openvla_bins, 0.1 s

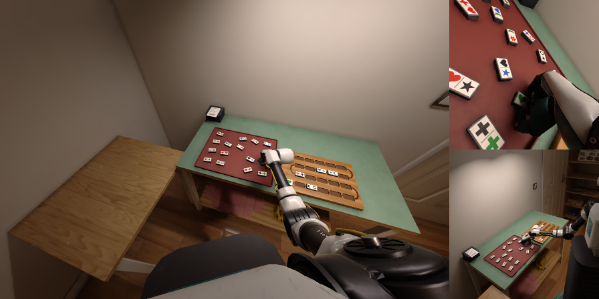R 238 85 906, 1 66 76, -21 -74 64, 14, tips 17 27 107, 17 67 108, 6 43 74, -10 40 66, -21 40 59. Base. Camera 744, 0 -66 -75

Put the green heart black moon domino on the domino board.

128 128 128 128 128 128 40 128 129 128 128 129 127 128 128 128 128 128 128 128 128 128 128 128 128
